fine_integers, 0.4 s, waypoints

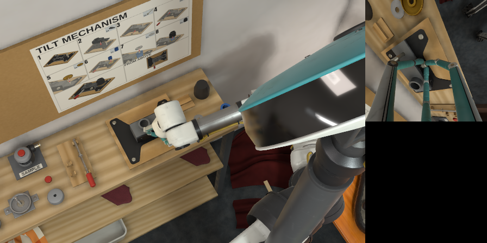R 562 -154 37, 28 -5 -96, -34 93 -14, 10, tips 0 -14 199, 4 2 199, -13 8 199. Base. Camera -82 255 1610, 36 -28 -89, -62 -79 0
56223,-15380,3721,-5217,28248,-1425,982,0,-1440,19883,388,219,19858,-1278,798,19890,0,0,0

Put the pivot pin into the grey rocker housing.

56575,-15483,3677,-4885,26527,-2189,0,-100,-654,19623,62,9,19737,-297,-117,19487,0,-11,1
